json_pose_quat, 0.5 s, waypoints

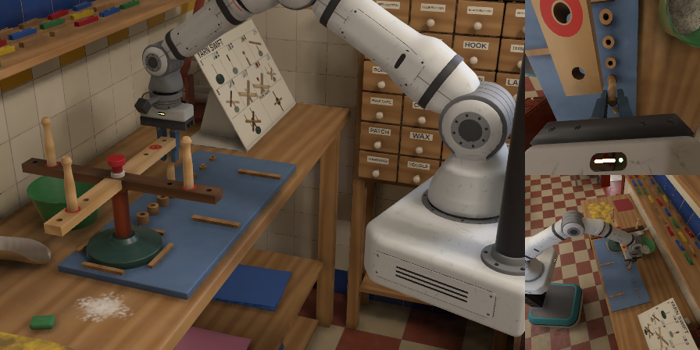R 713 119 919, 0 0 -100, 95 30 0, 16. Base. Camera -372 1139 1539, 57 -71 -41, -78 -62 -1
{"arm": {"position": [0.713, 0.119, 0.919], "rotation": [0.002, 0.592, 0.806, 0.001], "gripper": 0.016}, "base": [0.000, 0.000, 0.000]}

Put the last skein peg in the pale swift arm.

{"arm": {"position": [0.706, 0.129, 1.090], "gripper": 0.000}}
